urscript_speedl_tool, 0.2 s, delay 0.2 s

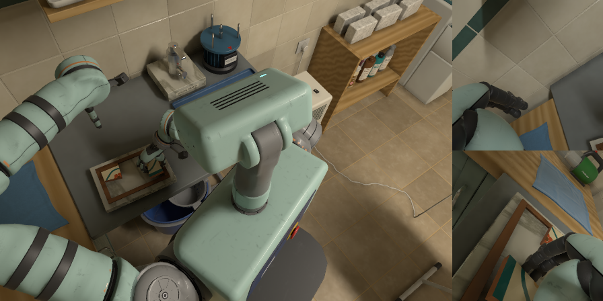R -187 960 534, 6 100 1, -95 5 -32, 37, tips 13 15 105, 18 64 105, 3 64 106. L -298 618 481, 0 100 0, 80 0 -60, 81, tips 13 10 103, 18 -89 104, 3 -90 105. Base. Camera 1016, 4 84 53, 100 -5 0

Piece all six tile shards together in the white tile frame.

speedl(in_tool([-0.001, -0.001, 0.025, 0.00, 0.00, 0.00]), a=5) # right
rq_move(186) # right
set_thumb([0.000, 0.000, 0.000]) # right
set_index([0.000, 0.000, 0.000]) # right
set_middle([0.000, 0.000, 0.000]) # right
speedl(in_tool([0.000, 0.000, 0.000, 0.00, 0.00, 0.00]), a=5) # left
rq_move(0) # left
set_thumb([0.000, 0.000, 0.000]) # left
set_index([0.000, 0.000, 0.000]) # left
set_middle([0.000, 0.000, 0.000]) # left
set_base([0.000, 0.000, 0.00])
